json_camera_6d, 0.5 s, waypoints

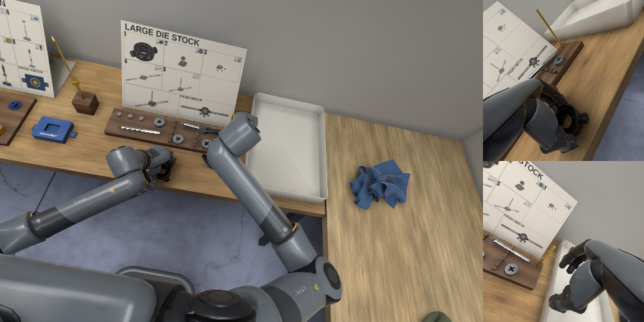R -15 -71 806, -15 41 90, 29 -85 44, 52, tips 17 13 124, 27 81 125, 6 81 125, -13 40 67. L -271 30 919, -18 47 87, -55 68 -48, 52, tips 17 -11 124, 27 -80 125, 6 -80 125, -14 -43 56. Base. Camera 882, 18 -46 -87
{"right": {"position": [-0.015, -0.071, 0.806], "rotation": [-0.943, -0.333, -0.009, 0.295, -0.848, 0.441], "gripper": 0.052, "thumb": [0.017, 0.013, 0.124], "index": [0.027, 0.081, 0.125], "middle": [0.006, 0.081, 0.125], "ring": [-0.013, 0.040, 0.067]}, "left": {"position": [-0.271, 0.030, 0.919], "rotation": [0.816, 0.561, -0.135, -0.550, 0.684, -0.479], "gripper": 0.052, "thumb": [0.017, -0.011, 0.124], "index": [0.027, -0.080, 0.125], "middle": [0.006, -0.080, 0.125], "ring": [-0.014, -0.043, 0.056]}, "base": [0.000, 0.000, 0.000]}

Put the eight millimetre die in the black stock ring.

{"right": {"position": [-0.106, -0.083, 0.863], "rotation": [-0.943, -0.334, -0.009, 0.295, -0.847, 0.442], "gripper": 0.052, "thumb": [0.017, 0.013, 0.124], "index": [0.027, 0.081, 0.125], "middle": [0.006, 0.081, 0.125], "ring": [-0.013, 0.041, 0.067]}, "left": {"position": [-0.270, 0.032, 0.916], "rotation": [0.926, 0.376, -0.014, -0.333, 0.802, -0.496], "gripper": 0.052, "thumb": [0.017, -0.010, 0.124], "index": [0.027, -0.081, 0.125], "middle": [0.006, -0.081, 0.125], "ring": [-0.013, -0.043, 0.056]}, "base": [0.000, 0.000, 0.000]}
